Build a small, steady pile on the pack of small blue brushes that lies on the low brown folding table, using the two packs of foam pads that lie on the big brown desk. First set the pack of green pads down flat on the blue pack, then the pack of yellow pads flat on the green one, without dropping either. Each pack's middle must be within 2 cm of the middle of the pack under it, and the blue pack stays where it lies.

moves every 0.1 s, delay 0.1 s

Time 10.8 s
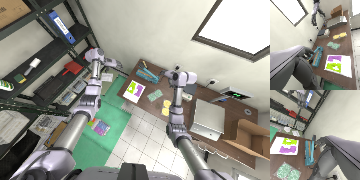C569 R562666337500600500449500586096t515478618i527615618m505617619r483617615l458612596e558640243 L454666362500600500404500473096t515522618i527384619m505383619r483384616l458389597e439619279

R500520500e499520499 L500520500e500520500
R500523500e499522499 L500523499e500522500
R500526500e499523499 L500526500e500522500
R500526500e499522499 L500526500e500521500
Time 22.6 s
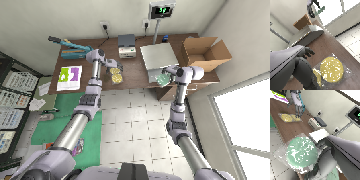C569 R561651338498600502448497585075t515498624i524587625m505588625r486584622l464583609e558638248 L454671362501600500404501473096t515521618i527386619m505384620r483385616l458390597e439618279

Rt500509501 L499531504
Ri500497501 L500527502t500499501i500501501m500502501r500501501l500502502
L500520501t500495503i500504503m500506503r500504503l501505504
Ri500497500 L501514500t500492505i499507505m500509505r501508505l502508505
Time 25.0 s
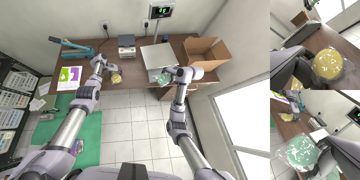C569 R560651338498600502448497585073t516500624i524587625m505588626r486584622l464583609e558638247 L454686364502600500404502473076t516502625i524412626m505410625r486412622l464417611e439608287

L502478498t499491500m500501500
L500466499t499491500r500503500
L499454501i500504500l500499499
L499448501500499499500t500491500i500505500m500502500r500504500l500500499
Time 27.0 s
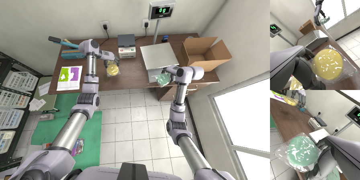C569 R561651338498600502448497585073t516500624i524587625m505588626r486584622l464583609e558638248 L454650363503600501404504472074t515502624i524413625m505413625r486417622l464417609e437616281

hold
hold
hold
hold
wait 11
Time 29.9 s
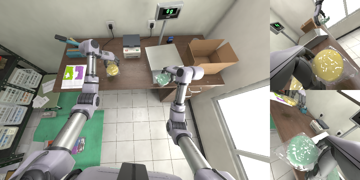C569 R561651338498600502448498585072t516500624i524587625m505588626r486584622l464583609e558638248 L454650363503600501404504472074t515502624i524413625m505413625r486417622l464417609e437616281

B501533532
B501537537
B501541541
B501545544
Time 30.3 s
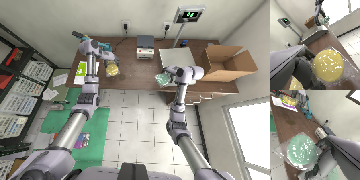C569 R561651338498600502448498585072t516500624i524587625m505588626r486584622l464583609e555638249 L454650363504600501404504472074t515502624i524413625m505413625r486417622l464417609e433616280

B501548547
B501552551
B501556555
B501560559
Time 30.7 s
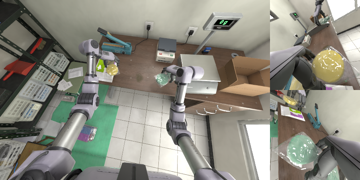C569 R561651338499600502448498585072t516500624i524587625m505588626r486584622l464583609e558638248 L454650363504600501404504472074t515502624i524413625m505413625r486417622l464417609e437616281

B501562562
B501563563
B500568566
B500570568
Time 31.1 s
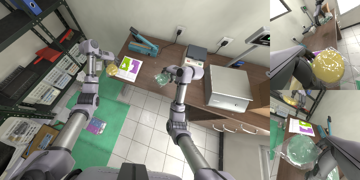C569 R561651338499600502448498585072t516500624i524587625m505588626r486584622l464583609e558638248 L454650363504600501404504472074t515502624i524413625m505413625r486417622l464417609e437616281

B500571570
B500572571
B500574574
B500574573
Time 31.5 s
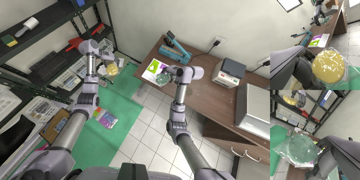C569 R561651338499600502448498585072t516500624i524587625m505588626r486584622l464583609e552638250 L454650363504600501404504472074t515502624i524413625m505413625r486417622l464417609e431617280

B500575574
B500575573
B500575574
B500574573
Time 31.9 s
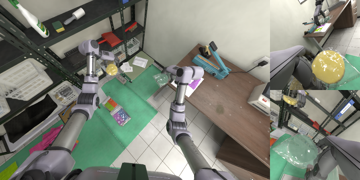C569 R561651338499600502448498585072t516500624i524587625m505588626r486584622l464583609e558638248 L454650363504600501404504472074t515502624i524413625m505413625r486417622l464417609e437616281

B500576575
B500575574
B500574573
B500570570
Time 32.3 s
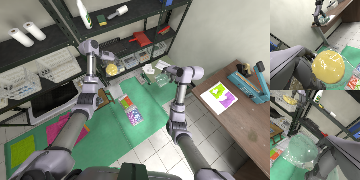C569 R561651338499600502448498585072t516500624i524587625m505588626r486584622l464583609e558638248 L454650363504600501404504472074t515502624i524413625m505413625r486417622l464417609e437617281

B500570570
B500567566
B501565564
B501564563
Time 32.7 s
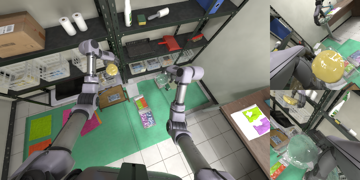C569 R560651338498600502448498585072t516500624i524587625m505588626r486584622l464583609e558638247 L454650363503600501404504472074t515502624i524413625m505413625r486417622l464417609e437616281

L500500499500501501500 B501561560
L500500499 B501559557
B501555554
B501551550
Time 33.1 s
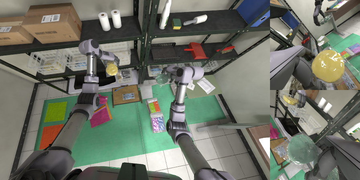C569 R560651338498600502448498585072t516500624i524587625m505588626r486584622l464583609e558638248 L454650363503600501404503473074t515502624i524413625m505413625r486417622l464417609e437616281

B501548548
B501544544
B501540540
B501535535
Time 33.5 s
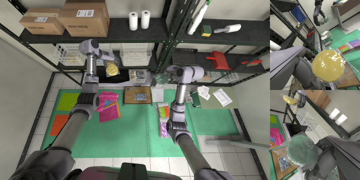C569 R560651338498600502448498585072t516500624i524587625m505588626r486584622l464583609e555638249 L454650363503600501404503473074t515502624i524413625m505413625r486417622l464417609e434616280

B501530530
B501527526
B502522521
B501517517
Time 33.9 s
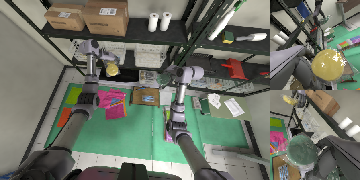C569 R560651338498600502448498585072t516500624i524587625m505588626r486584622l464583609e558638248 L454650363503600501404503473074t515502624i524413625m505413625r486417622l464417609e437616281

B501513513
B500508508
hold
hold
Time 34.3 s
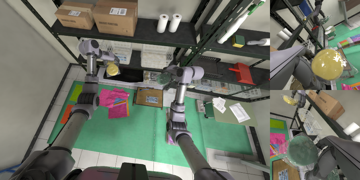C569 R560651338498600502448498585072t516500624i524587625m505588626r486584622l464583609e558638248 L454650363503600501404503473074t515502624i524413625m505413625r486417622l464417609e437616281

hold
hold
hold
hold
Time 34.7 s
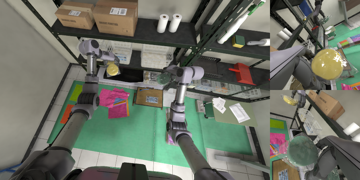C569 R561651338498600502448497585072t516500624i524587625m505588626r486584622l464583609e558638248 L454650363503600501404503473074t515502624i524413625m505413625r486417622l464417609e437616281

hold
hold
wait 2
R500502500 L500502500
R500505500e500505500 L500505500e500505500
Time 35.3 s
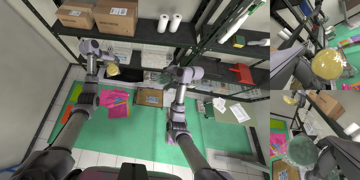C569 R561651338498600502448497585072t516500624i524587625m505588626r486584622l464583609e558638247 L454650363503600501404503473074t515502624i524413625m505413625r486417622l464417609e437616281

R500508500e500509500 L500509500e500509500
R500511500e500513501 L500511500e500513500
R500514500e500515500 L500514500e500515500
R500518500e500518500 L500517500e500518500
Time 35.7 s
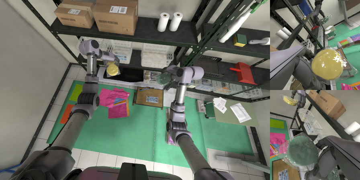C569 R561651338498600502448497585072t516500624i524587625m505588626r486584622l464583609e558638248 L454650363503600501404503473074t515502624i524413625m505413625r486417622l464417609e437616281

R500520500e500520500 L500520500e500520500
R500524500e500522499 L500524500e500522500
R500526500e500522498 L500526500e500522499
R500524500e500521498 L500524500e500521499
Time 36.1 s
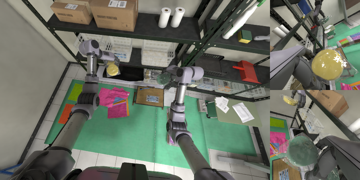C569 R561652338498600502448498585072t516500624i524587625m505588626r486584622l464583609e558639247 L454651363503600501404503473074t515502624i524413625m505413625r486417622l464417609e437618281

R500521500e500521500 L500521500e500521500
R500520500e500521500 L500520500e500521500
R500521500e500522500 L500521500e500522500
R500521500e500522500 L500522500e500522500
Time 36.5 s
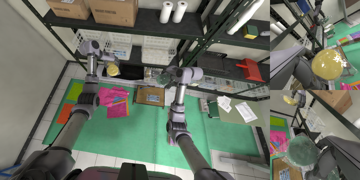C569 R561653338498600502448497585072t516500624i524587625m505588626r486584622l464583609e558638247 L454651363503600501404503473074t515502624i524413625m505413625r486417622l464417609e437617281

R500520500e500521500 L500521500e500521500
R500522500e500521500 L500522500e500522500
R500522500e500521499 L500521500e500521500
R500522500e500521500 L500521500e500521500
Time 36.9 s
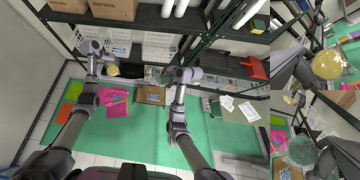C569 R561653338498600502448497585072t516500624i524587625m505588626r486584622l464583609e558638247 L454651363503600501404503473074t515502624i524413625m505413625r486417622l464417609e437617281

R500519500e500520500 L500520500e500521500
R500521500e500521500 L500521500e500521500
R500520500e500521500 L500521500e500521500
R500520500e500521500 L500520500e500521500
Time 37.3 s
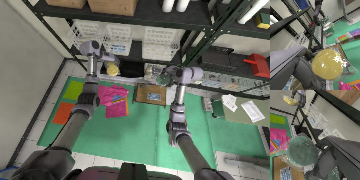C569 R561653338498600502448497585072t516500624i524587625m505588626r486584622l464583609e558639247 L454651363503600501404503473074t515502624i524413625m505413625r486417622l464417609e437617281

R500519500e500520501 L500519500e500521500
R500522500e500521500 L500521500e500521500
R500522500e500521500 L500522500e500521500
R500521500e500521500 L500521500e500521500
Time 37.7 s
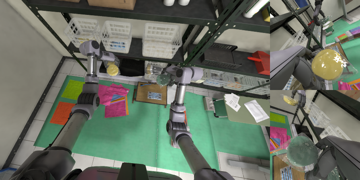C569 R561653338498600502448497585072t516500624i524587625m505588626r486584622l464583609e558638247 L454651363503600501404503473074t515502624i524413625m505413625r486417622l464417609e437617281

R500521500e500521500 L500521500e500521500
R500521500e500521500 L500521500e500521500
R500520500e500520500 L500520500e500520500
R500519500e500520501 L500519500e500520500
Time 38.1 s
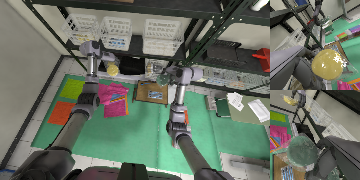C569 R561653338498600502448497585072t516500624i524587625m505588626r486584622l464583609e558640247 L454652363503600501404503473074t515502624i524413625m505413625r486417622l464417609e437618281

R500520500e500521500 L500520500e500521500
R500520500e500521500 L500520500e500521500
R500521500e500521500 L500521500e500521500
R500521500e500520500 L500521500e500520500
